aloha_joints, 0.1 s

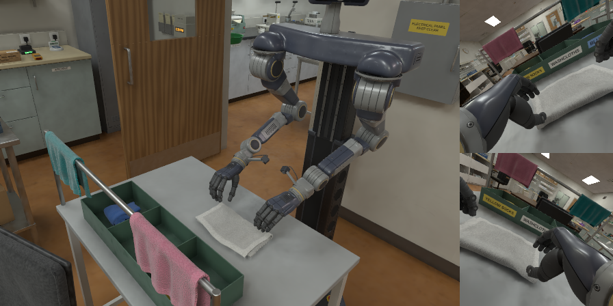R joints 2 -39 -6 109 36 -9 -30, 350 -129 61, 41 21 -89, 91 0 42, 44, tips 15 18 124, 21 76 125, 4 76 125, -13 77 122, -27 78 109. L joints 17 -41 -25 106 0 -6 -5, 350 60 59, 42 -21 -88, -90 0 -43, 43, tips 15 -18 124, 21 -76 125, 4 -76 125, -13 -76 122, -27 -78 109. Torso joints 678. Base. Camera 1069 623 794, -62 -63 -46, -73 68 4
[0.293, -0.707, -0.435, 1.844, -0.007, -0.099, -0.088, 0.45, 0.015, -0.018, 0.124, 0.021, -0.076, 0.125, 0.004, -0.076, 0.125, -0.013, -0.076, 0.122, -0.027, -0.078, 0.109, 0.037, -0.684, -0.104, 1.902, 0.626, -0.164, -0.530, 0.45, 0.015, 0.018, 0.124, 0.021, 0.076, 0.125, 0.004, 0.076, 0.125, -0.013, 0.077, 0.122, -0.027, 0.078, 0.109, 0.678, 0.000, 0.000, 0.000]

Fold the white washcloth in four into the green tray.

[0.290, -0.732, -0.434, 1.922, -0.016, -0.166, -0.094, 0.45, 0.015, -0.018, 0.124, 0.021, -0.076, 0.125, 0.004, -0.076, 0.125, -0.013, -0.076, 0.121, -0.028, -0.078, 0.109, 0.022, -0.700, -0.074, 1.962, 0.623, -0.226, -0.528, 0.45, 0.015, 0.018, 0.124, 0.021, 0.076, 0.125, 0.004, 0.076, 0.125, -0.013, 0.077, 0.122, -0.027, 0.079, 0.109, 0.678, 0.000, 0.000, 0.000]
